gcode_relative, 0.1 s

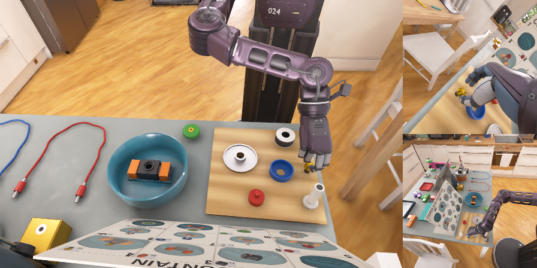R 523 140 922, -1 0 -100, 94 34 0, 30, tips 13 18 105, 20 60 105, 5 61 106, -8 34 55, -18 33 50. Base. Camera 922 28 1433, -60 -25 -76, -32 95 -6

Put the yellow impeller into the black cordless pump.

G91 G1 X0.0 Y-0.2 Z-5.0 A-0.5 B0.0 C0.0 S22.3
M100 (thumb) -0.2 5.7 -0.3
M100 (index) -0.1 -4.2 0.0
M100 (middle) 0.0 -6.1 -1.1
